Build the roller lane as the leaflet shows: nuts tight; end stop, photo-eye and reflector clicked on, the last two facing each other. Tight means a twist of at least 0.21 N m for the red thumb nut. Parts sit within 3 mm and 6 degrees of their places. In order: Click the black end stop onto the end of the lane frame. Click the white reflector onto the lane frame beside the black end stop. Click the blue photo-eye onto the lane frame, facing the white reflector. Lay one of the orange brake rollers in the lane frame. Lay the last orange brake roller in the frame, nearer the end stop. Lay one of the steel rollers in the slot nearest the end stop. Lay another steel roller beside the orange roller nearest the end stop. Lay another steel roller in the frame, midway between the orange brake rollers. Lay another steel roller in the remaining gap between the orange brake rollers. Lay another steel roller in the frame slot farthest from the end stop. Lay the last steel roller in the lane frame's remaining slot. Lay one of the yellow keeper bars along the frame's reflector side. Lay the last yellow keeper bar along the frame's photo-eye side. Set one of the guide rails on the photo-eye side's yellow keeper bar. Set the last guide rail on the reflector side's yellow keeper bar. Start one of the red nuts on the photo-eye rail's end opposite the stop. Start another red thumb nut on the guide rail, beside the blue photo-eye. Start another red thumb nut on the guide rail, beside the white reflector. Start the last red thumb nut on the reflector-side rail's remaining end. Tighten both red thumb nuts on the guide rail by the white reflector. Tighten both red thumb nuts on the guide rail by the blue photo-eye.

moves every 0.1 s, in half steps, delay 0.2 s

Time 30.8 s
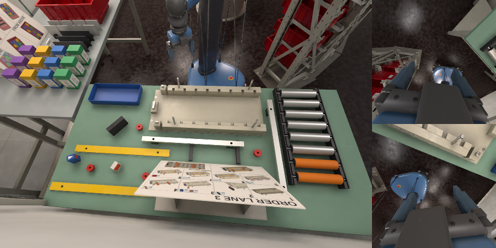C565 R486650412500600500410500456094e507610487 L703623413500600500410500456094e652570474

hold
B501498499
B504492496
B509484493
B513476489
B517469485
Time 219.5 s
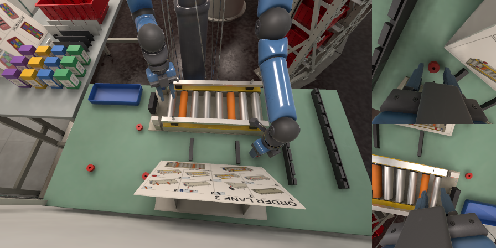C565 R474639344506598480404500471033e449610428 L564679298500600501408500461052e561588371

hold
L499500501
hold
hold
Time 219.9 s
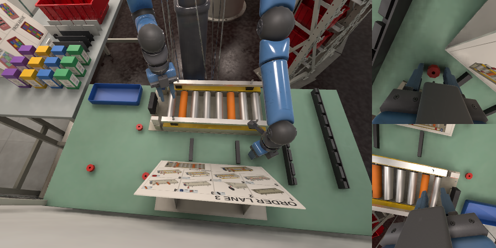C565 R474639344506598480404500471033e449610428 L564681298500600500408500461052e561587369

L500500500500498500467
hold
hold
hold
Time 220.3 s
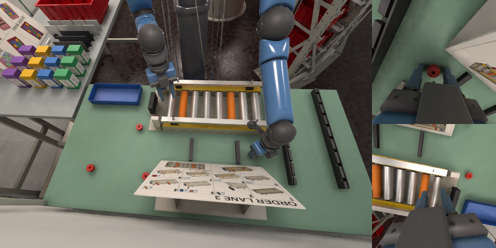C565 R474639344506598480404500471033e449610428 L564681298500600500408500460046e561587369

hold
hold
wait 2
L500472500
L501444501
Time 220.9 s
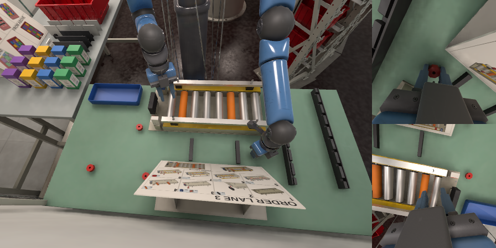C565 R474639344506598480404500471033e449610428 L564681298500600500408500460029e561587369

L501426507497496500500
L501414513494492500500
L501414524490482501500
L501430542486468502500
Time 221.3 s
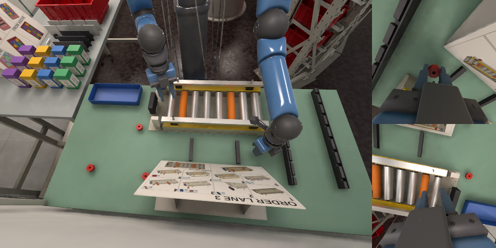C565 R474639344506598480404500471033e449610428 L564669299500600498409499458030e561595380

L502442555480460505500
L503446565477452508500
L504448584477440511500
L504452601478430515500
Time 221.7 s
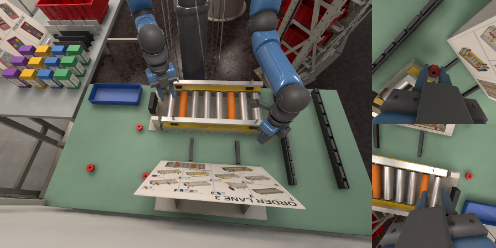C565 R474639344506598480404500471033e449610428 L564653308500599485423490437029e560605400

L502460616487422521500
L503470626496416525500
L504484633509414524500
L502494635520414522500
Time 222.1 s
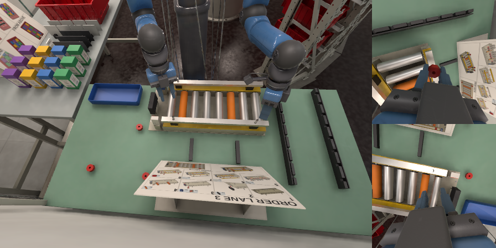C565 R474639344506598480404500471033e449610428 L565643332499596471469473409029e559610428

L502502635532414517500
L501510627535418511500
L501518598528436504500
L501522565521458499500
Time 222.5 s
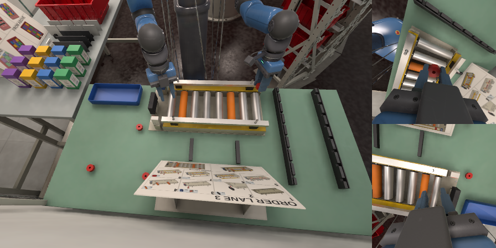C565 R474639344506598480404500471033e449610428 L565643364499600490542491410029e557609446

L500520533511480500500
L501514510
hold
L500502500
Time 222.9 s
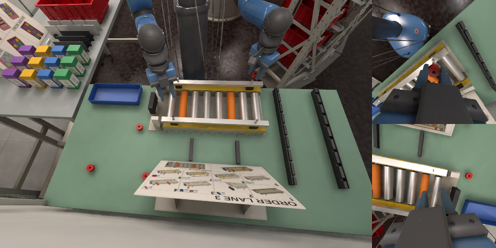C565 R474639344506598480404500471033e449610428 L565647373500600500558500419029e557608451

hold
hold
hold
L500502500
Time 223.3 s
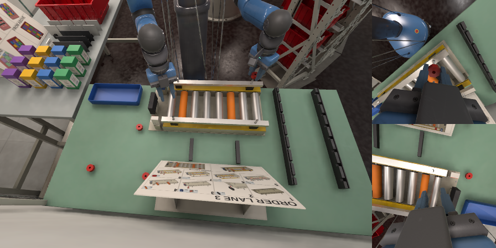C565 R474639344506598480404500471033e449610428 L565647373500600500558500419029e557608451

L500508500501500499500
L500510503
L500510503
L500510500
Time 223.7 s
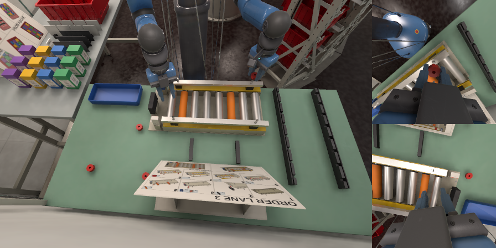C565 R474639344506598480404500471033e449610428 L565649373500600500558500419029e557608451

L500510500
L500510500
L500510500
L500510500
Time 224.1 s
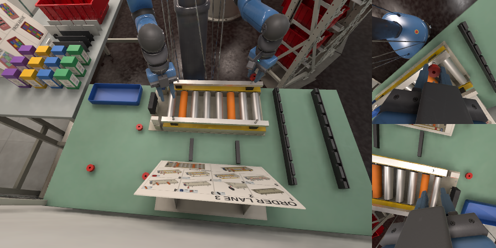C565 R474639344506598480404500471033e449610428 L565651373500600500558500419029e557608451

L500510500
L500510500
L500510500
L499510501
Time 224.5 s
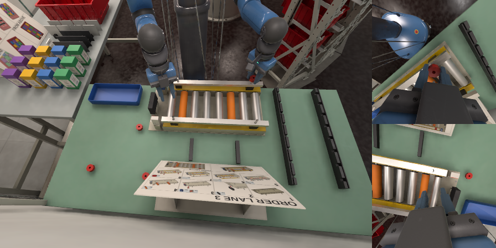C565 R474639344506598480404500471033e449610428 L565653373500600500558500419029e557607452

L499510501
L500510500
L501510501
L501508501
